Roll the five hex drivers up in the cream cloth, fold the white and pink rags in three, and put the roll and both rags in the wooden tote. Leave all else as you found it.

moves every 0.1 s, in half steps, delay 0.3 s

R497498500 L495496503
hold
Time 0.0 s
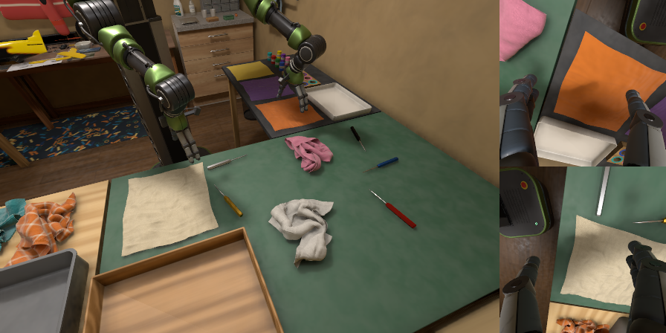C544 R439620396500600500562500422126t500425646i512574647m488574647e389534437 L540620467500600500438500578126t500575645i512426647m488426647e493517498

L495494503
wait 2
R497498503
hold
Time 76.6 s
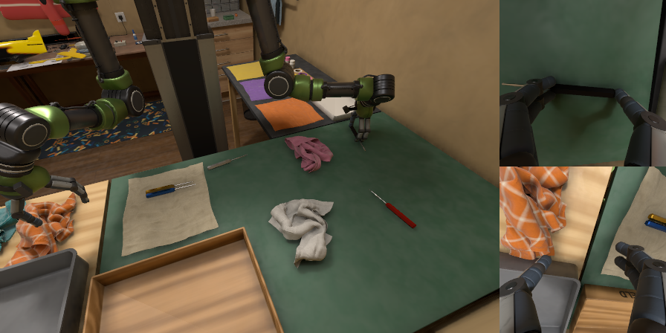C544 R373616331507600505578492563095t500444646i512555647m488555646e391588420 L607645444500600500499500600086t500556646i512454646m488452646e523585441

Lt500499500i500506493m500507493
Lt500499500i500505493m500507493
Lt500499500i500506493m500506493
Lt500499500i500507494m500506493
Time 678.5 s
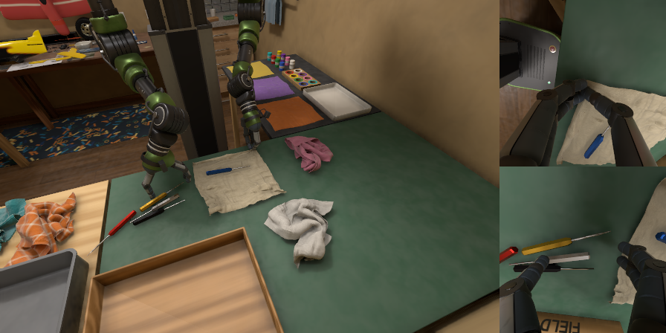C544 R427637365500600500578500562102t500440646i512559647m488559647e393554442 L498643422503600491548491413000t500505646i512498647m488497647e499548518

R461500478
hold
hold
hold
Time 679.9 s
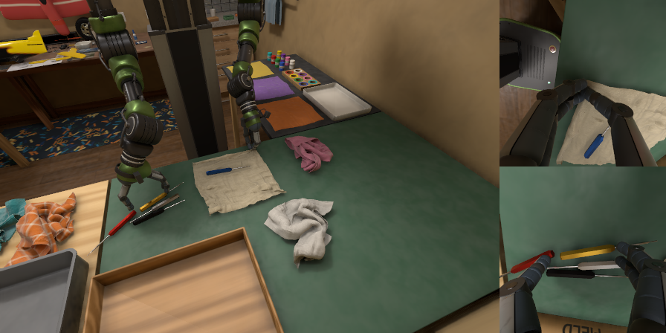C544 R413640359500600500578501563097t500442646i512557647m488557647e391555443 L498643422503600491548491413000t500505646i512498647m488497647e499548518

R508508490500474500500i500501500
R508502488500468500500
R507500492500472500500
hold
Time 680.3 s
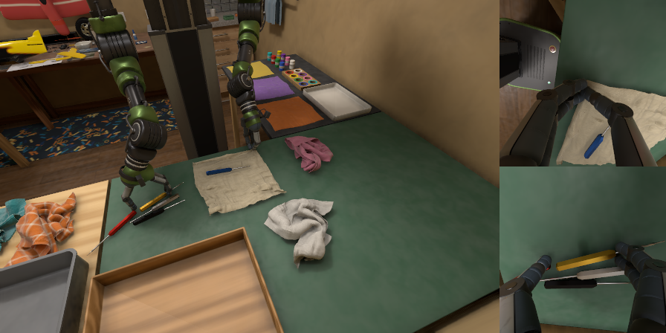C544 R413644360499600500581501559095t500443646i512556646m488556647e392554441 L498643422503600491548491413000t500505646i512498647m488497647e499548518

R503500499
hold
hold
hold
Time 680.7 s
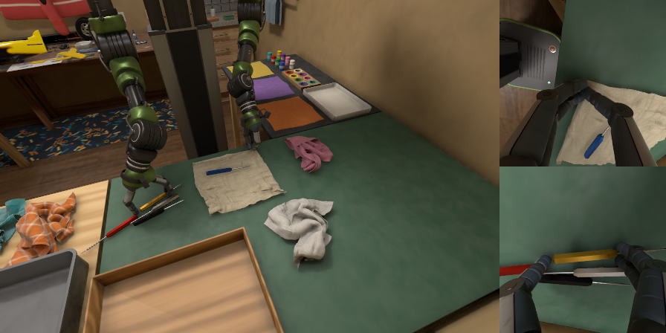C544 R414645358499600500571501570096t500443646i512557647m488556647e392554441 L498643422503600491548491413000t500505646i512498647m488497647e499548518

hold
hold
R499500502
hold
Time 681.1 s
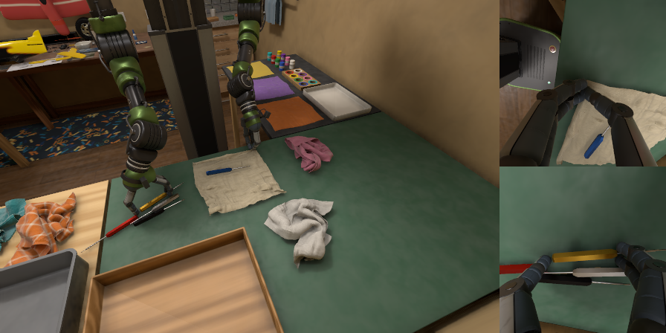C544 R415645358499600500570501571096t500443646i512557647m488556647e392554441 L498643422503600491548491413000t500505646i512498647m488497647e499548518

R499502502
Rm500499500
hold
R499500502
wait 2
Rt500504500i500495500m500495500
hold
Rt500504500i500495500
Rt500504500i500495500m500495500
Rt500499500i500494500m500494500
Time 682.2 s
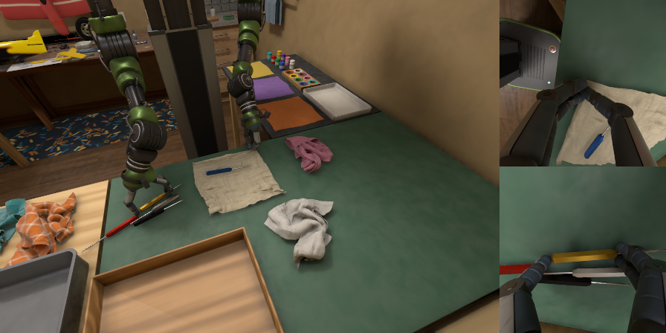C544 R415645358500600500570500571093t500445646i512555647m488555647e392554441 L498643422503600491548491413000t500505646i512498647m488497647e499548518

Rt500499500m500499500
Ri500494500
Ri500494500
hold
Ri500494500
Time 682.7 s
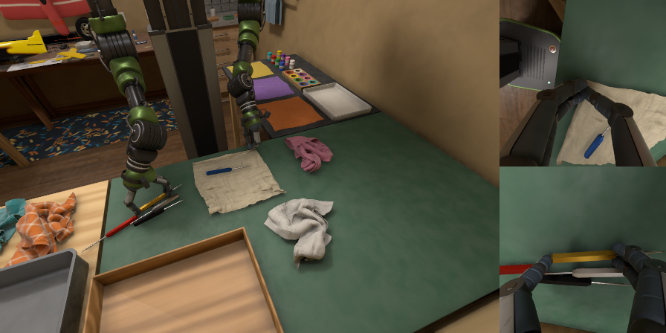C544 R415645358500600500570500571088t500445646i512550646m488551646e392554441 L498643422503600491548491413000t500505646i512498647m488497647e499548518

hold
Ri500494500
hold
Ri500494500
hold
Rt500501500
Ri500495500
hold
Rt500504500i500498500m500497500
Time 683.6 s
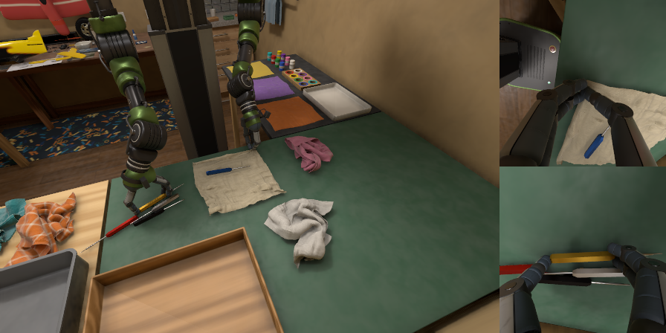C544 R415645358500600500570500571086t500444645i512543646m488552646e392554441 L498643422503600491548491413000t500505646i512498647m488497647e499548518

Rt500508500i500495500m500494500
Rt500512501i500492500m500491501
Ri500491500
Rt500512501i500490500m500489501
hold
Ri500495500m500488500
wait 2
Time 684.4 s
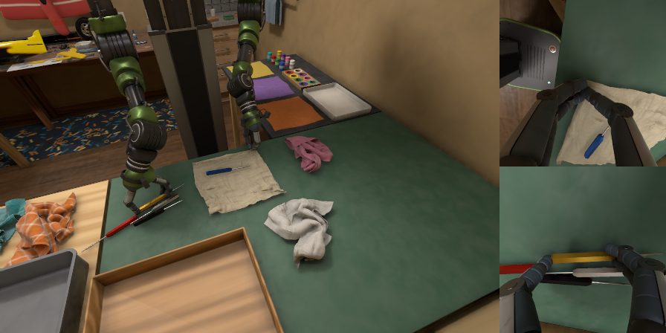C544 R415645358500600500570500571081t500447646i512539646m488552647e392554441 L498643422503600491548491413000t500505646i512498647m488497647e499548518

R499498502
R499496502
R499492502
R499488502t500510500i500495499m500491500
R499484504t500511499i500493499m500490500
R499478502
R499474502t500510500i500493500m500489500
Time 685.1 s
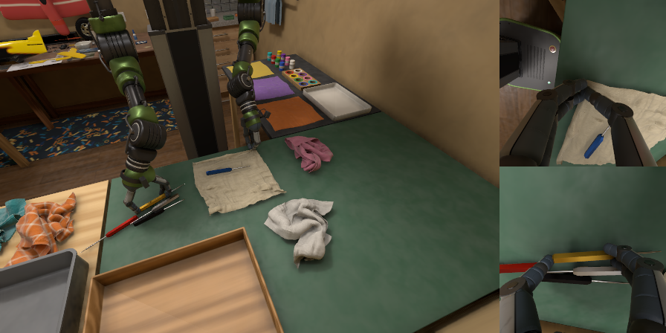C544 R415644358500600500570500571077t500449646i512538647m488548646e392554442 L498643422503600491548491413000t500505646i512498647m488497647e499548518

R500472500t500510500i500492500m500488500
R500476500
R499480502t500510499i500493499m500488499
hold
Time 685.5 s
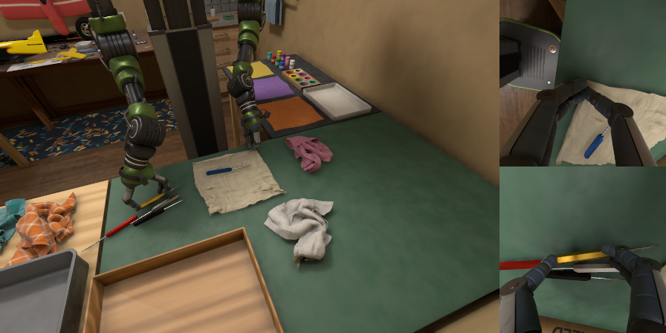C544 R415641358499600500570501571069t500454645i512534646m488547647e391555443 L498643422503600491548491413000t500505646i512498647m488497647e499548518

hold
Rt500510499i500494499m500488499
Rt500510499i500492499m500489499
Rt500510499i500492499m500490499
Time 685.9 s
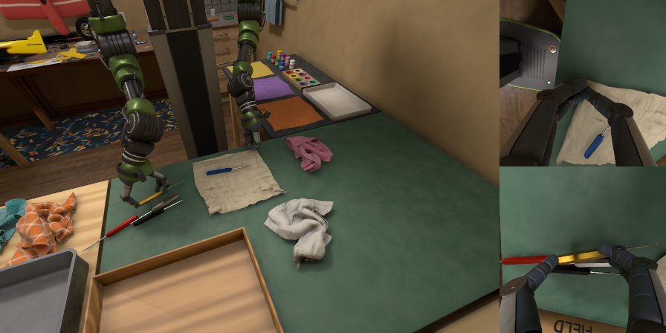C544 R415638358499600500570501571063t500457645i512530646m488544647e391555444 L498643422503600491548491413000t500505646i512498647m488497647e499548518

Rt500509499i500492499m500490499
Rt500509499i500492499m500490499
R501502503t500508499i500492499m500491499
R501506504t500508499i500493499m500491499
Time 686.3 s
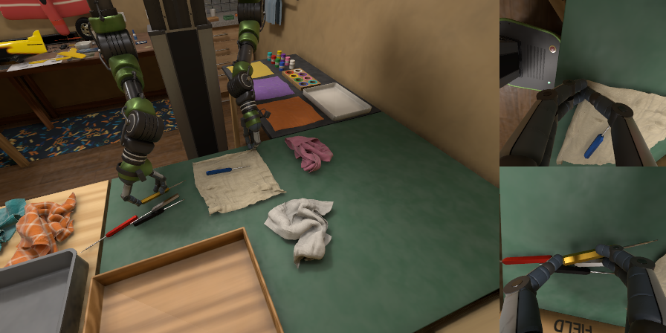C544 R415638358499600500570501571050t500463644i512526646m488536646e391555444 L498643422503600491548491413000t500505646i512498647m488497647e499548518

R502510507t500508499i500493499m500491499
R501514509t500508499m500492499
R501514509t500508499i500494499m500492499
R501514509t500508499i500494499m500493499
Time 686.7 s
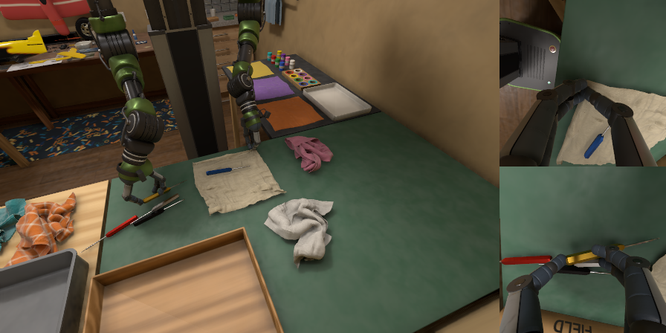C544 R415638358499600500570500571040t500468644i512521645m488530646e391555444 L498643422503600491548491413000t500505646i512498647m488497647e499548518

R499512508t500504500i500496500m500495499
R500508506t500503500i500496500m500496499
Rt500504500i500496500m500496500
Rt500501502i500499502m500498502
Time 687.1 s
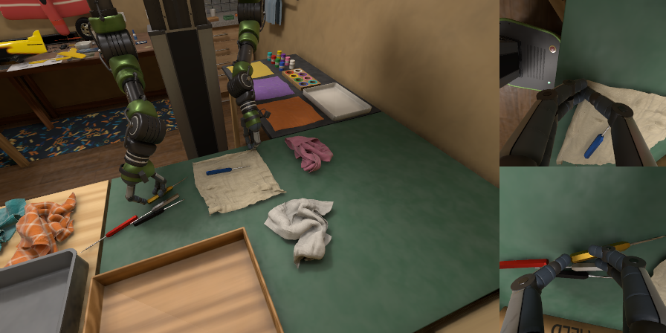C544 R415640359499600500570501571027t500475644i512515645m488523646e391555444 L498643422503600491548491413000t500505646i512498647m488497647e499548518

Rt500501502i500499502m500498502
Rt500502501i500498501m500497501
Rt500504500i500496500m500495500
Rt500505500i500495500m500494500
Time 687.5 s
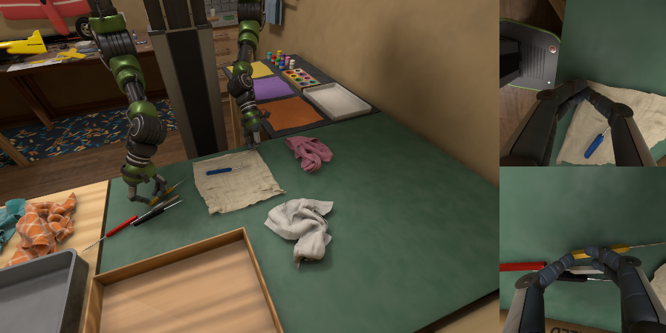C544 R415642360499600500570501571020t500479645i512512646m488519646e391555444 L498643422503600491548491413000t500505646i512498647m488497647e499548518

Rt500495500i500514500m500507500
Rt500484500i500522500m500517500
Rt500475500i500524501m500525500
Rt500473500i500529500m500528500
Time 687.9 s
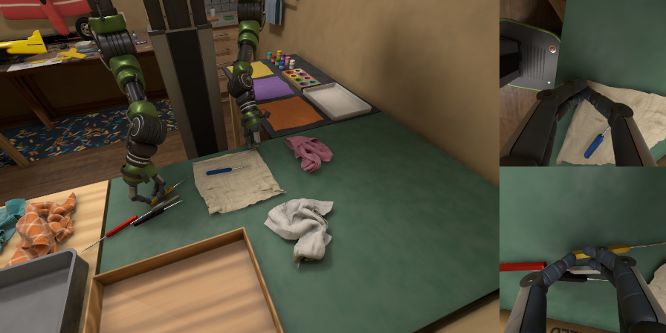C544 R415642360499600500570501571012t500482645i512508647m488515647e391555444 L498643422503600491548491413000t500505646i512498647m488497647e499548518

Rt500473500i500531500m500528500
Rt500480500i500526499m500522499
Rm500513499
hold
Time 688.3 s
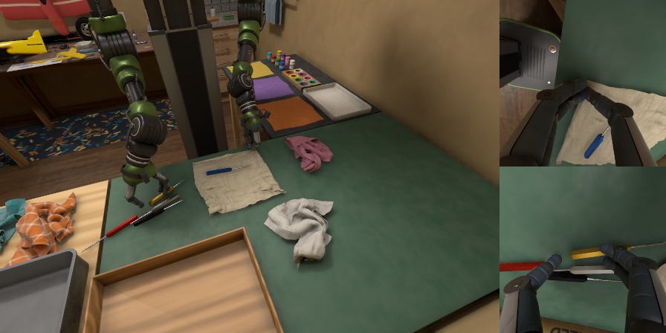C544 R415642360499600500570501571068t500455646i512538648m488542648e391555444 L498643422503600491548491413000t500505646i512498647m488497647e499548518

hold
hold
R504498506500498500500
R509498512500496500500
R519498519500494500500
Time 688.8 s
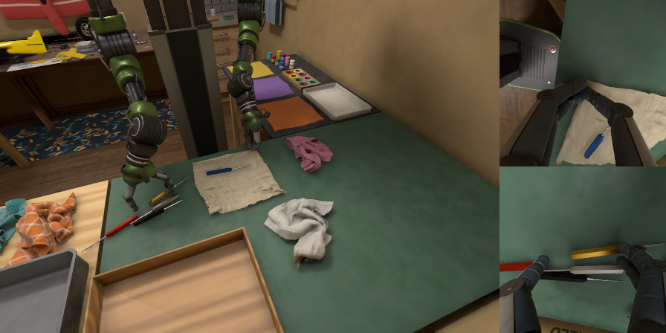C544 R415642360499600500570501571102t500440646i512559647m488559647e391555444 L498643422503600491548491413000t500505646i512498647m488497647e499548518

R524500523501492498500
R524502523501492498500
R519506519
R510514514500496500500
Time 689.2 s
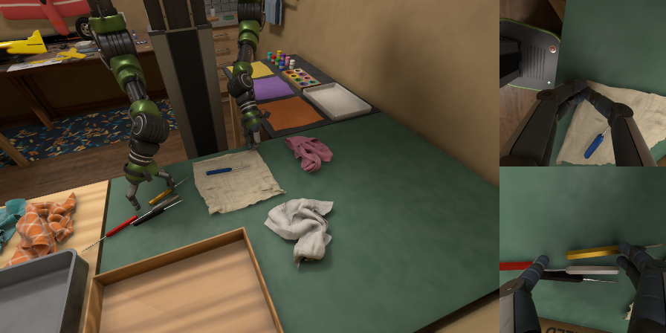C544 R417641362499600500569501573102t500440646i512559647m488559647e391555445 L498643422503600491548491413000t500505646i512498647m488497647e499548518

R506518508
R501518503
R500514500
hold
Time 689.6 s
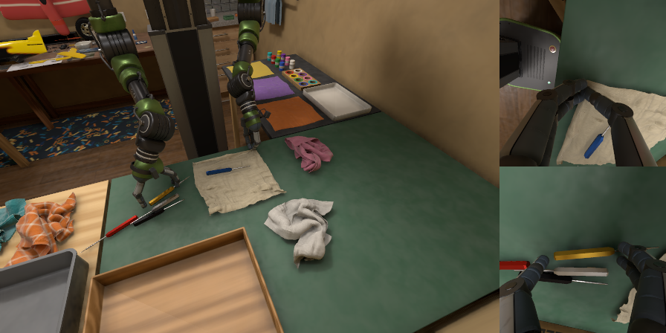C544 R420643365500600500566500575102t500440646i512559647m488559647e390555446 L498643422503600491548491413000t500505646i512498647m488497647e499548518

hold
R499502502
hold
hold
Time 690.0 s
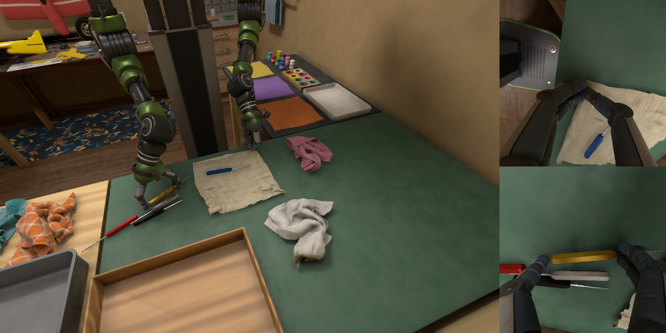C544 R420645365500600500566500575102t500440646i512559647m488559647e391555445 L498643422503600491548491413000t500505646i512498647m488497647e499548518

Rt500504500i500495500m500495500
hold
Ri500495500
Rt500504499i500494500m500494500
Rt500504499i500494500m500494500
Rt500505500i500494501m500494501
Rt500506501i500493501m500493501
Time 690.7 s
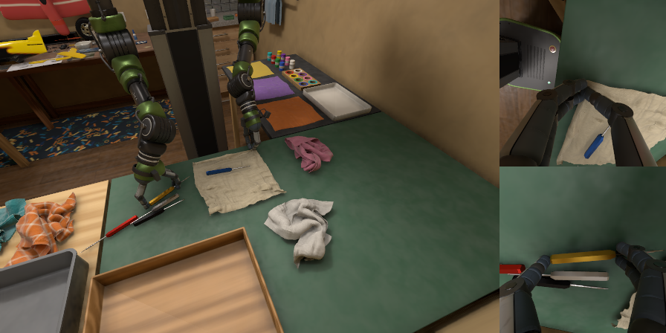C544 R420645365500600500566500575096t500443646i512556646m488557646e391555445 L498643422503600491548491413000t500505646i512498647m488497647e499548518

Rt500506501
Rt500501500m500499500
hold
hold
hold
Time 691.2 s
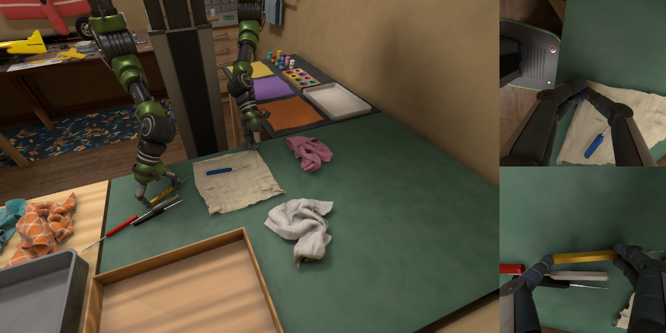C544 R420645365500600501566499575088t500447645i512552647m488553646e391555445 L498643422503600491548491413000t500505646i512498647m488497647e499548518

Ri500499500
Rt500504500i500497500m500496500
Rt500509500i500493500m500493500
Rt500512500i500491500m500490500
Ri500491501m500491501
Rt500512500i500489501m500490501
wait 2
R499500502i500490500
R499496502
R499492502
R499488502
R499484502
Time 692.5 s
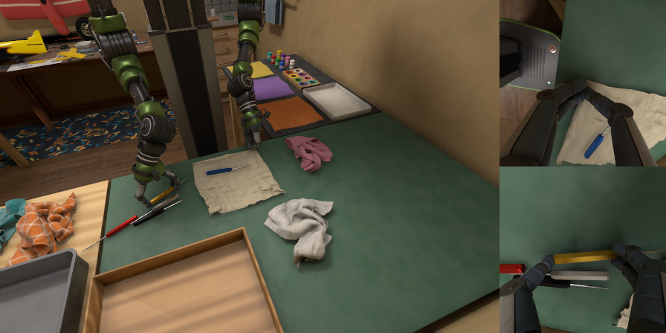C544 R420645365500600500566500575083t500450645i512550646m488550647e391555445 L498643422503600491548491413000t500505646i512498647m488497647e499548518

R499480502t500511500i500491500m500491500
R499476502
R499474502
R499476504
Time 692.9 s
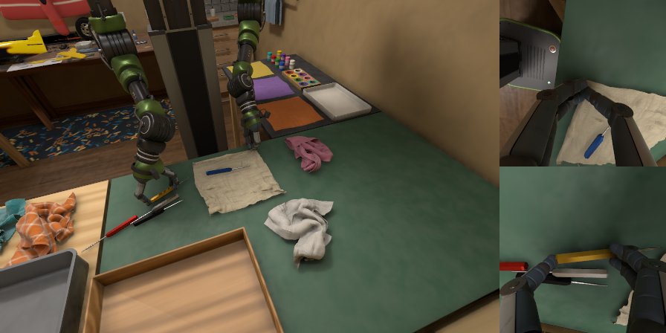C544 R420643365500600500566500575076t500454645i512547646m488548647e390555446 L498643422503600491548491413000t500505646i512498647m488497647e499548518

R499480502
R499486502
hold
hold
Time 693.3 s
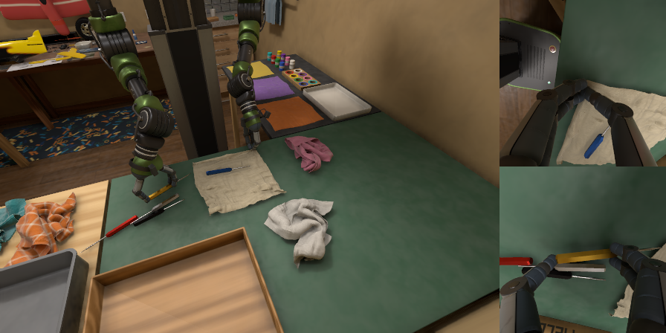C544 R420639365500600500566500575076t500454645i512547646m488548647e389555447 L498643422503600491548491413000t500505646i512498647m488497647e499548518

hold
R507498505500504500500
R516496510500508500500
R529494514498514499500
R538492520500520500500
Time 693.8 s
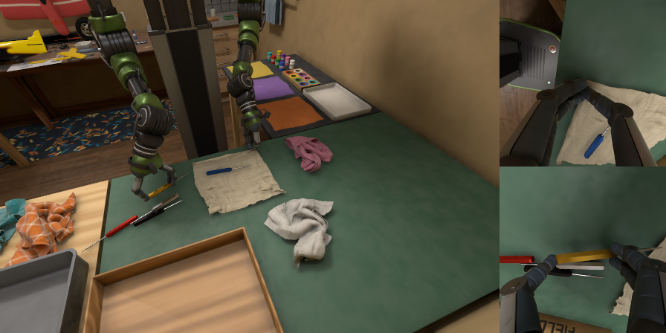C544 R420638365500600500566500575076t500454645i512547646m488548647e389555448 L498643422503600491548491413000t500505646i512498647m488497647e499548518

R548492525501522498500
R556494528501524496500
R563496531504526495500
R570498531505526493500
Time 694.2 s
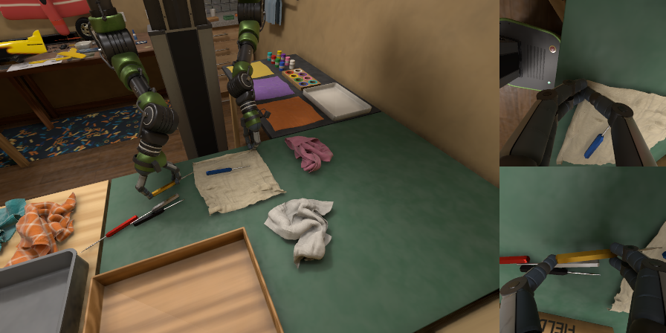C544 R424637366500600500571500570076t500454645i512547646m488548647e390555447 L498643422503600491548491413000t500505646i512498647m488497647e499548518

R575498535505526493500
R577500535505526491500
R577500535505528491500
R577500535505528491500
